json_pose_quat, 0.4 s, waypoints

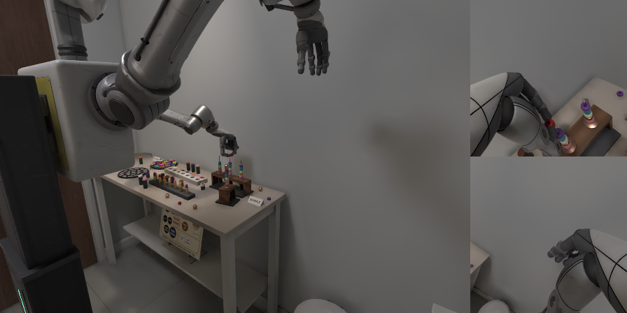R 500 -455 1338, 0 0 -100, 100 0 0, 104, tips 9 -10 133, 25 112 135, 7 113 135, -11 113 131. L 650 -20 974, -6 -16 -98, -94 34 0, 2, tips 18 -38 122, 19 -64 123, 7 -48 71, -11 -46 63. Base. Camera -230 -766 1298, 75 60 -27, 62 -78 -2
{"right": {"position": [0.500, -0.455, 1.338], "rotation": [0.002, -0.707, -0.707, 0.000], "gripper": 0.104, "thumb": [0.009, -0.010, 0.133], "index": [0.025, 0.112, 0.135], "middle": [0.007, 0.113, 0.135], "ring": [-0.011, 0.113, 0.131]}, "left": {"position": [0.650, -0.020, 0.974], "rotation": [0.073, 0.573, -0.815, 0.049], "gripper": 0.002, "thumb": [0.018, -0.038, 0.122], "index": [0.019, -0.064, 0.123], "middle": [0.007, -0.048, 0.071], "ring": [-0.011, -0.046, 0.063]}, "base": [0.000, 0.000, 0.000]}

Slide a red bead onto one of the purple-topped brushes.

{"right": {"rotation": [0.001, -0.707, -0.707, 0.000]}, "left": {"position": [0.650, -0.020, 0.968], "rotation": [0.073, 0.573, -0.815, 0.050], "gripper": 0.000, "thumb": [0.018, -0.041, 0.121], "index": [0.019, -0.061, 0.122], "middle": [0.007, -0.047, 0.073], "ring": [-0.011, -0.045, 0.065]}}
